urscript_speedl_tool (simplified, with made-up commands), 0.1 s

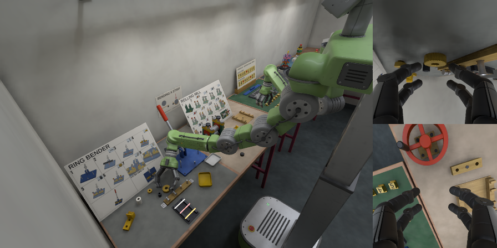R 531 732 1239, -1 100 0, -88 -1 -48, 54, tips 18 -35 147, 18 35 147, -18 35 146, -18 -34 147. L -164 803 595, -20 61 -77, 97 0 -26, 49, tips 19 33 147, 18 -32 146, -18 -32 146, -18 32 146. Base. Camera 841, -4 58 82, 100 7 0

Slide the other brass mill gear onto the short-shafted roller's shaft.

right: speedl(in_tool([0.000, 0.000, 0.000, 0.00, 0.00, 0.00]), a=5)
right: rq_move(146)
right: set_thumb([0.000, 0.000, 0.000])
right: set_index([0.000, 0.000, 0.000])
right: set_middle([0.000, 0.000, 0.000])
right: set_ring([0.000, 0.000, 0.000])
left: speedl(in_tool([0.022, -0.003, 0.016, 0.00, 0.00, 0.00]), a=5)
left: rq_move(155)
left: set_thumb([0.000, 0.000, 0.000])
left: set_index([0.000, 0.000, 0.000])
left: set_middle([0.000, 0.000, 0.000])
left: set_ring([0.000, 0.000, 0.000])
set_base([0.000, 0.000, 0.00])
